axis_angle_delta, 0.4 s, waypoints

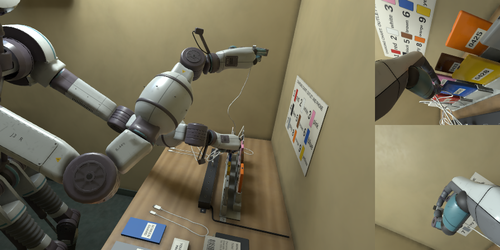R 932 -10 624, 70 71 6, 71 -70 -1, 2, tips 25 42 133, 28 73 135, 9 56 78. L 903 29 178, 31 62 -72, -95 17 -26, 0, tips 18 -49 152, 24 -70 155, 9 -56 79. Base. Camera 611 -797 718, 9 89 -44, 100 -10 2

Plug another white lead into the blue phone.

right position: 0.1 0.0 0.0; gripper: 0.1; thumb: 0.1 0.8 -0.3; index: 0.1 -0.8 -0.4; middle: 0.0 0.0 0.0
left position: -0.2 0.2 -0.4; rotation: -0.11 -0.43 0.89 2.2; thumb: 0.5 -1.4 -0.5; index: 0.2 1.5 -0.5; middle: 0.0 0.0 0.1
base: 0.0 0.0 0.0
